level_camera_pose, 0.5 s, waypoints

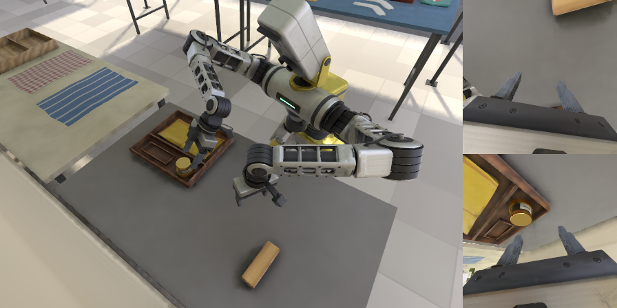R -168 646 542, -52 82 -23, 41 1 -91, 72. L 33 651 383, -6 99 12, -91 0 -42, 73. Base. Camera 771, -3 76 65, 100 4 0
R458662385448582477541501409072 L508663346494599512409500458073 B500500500

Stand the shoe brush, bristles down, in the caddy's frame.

R471663351448582476542500409072 L537660324500600500409500458073
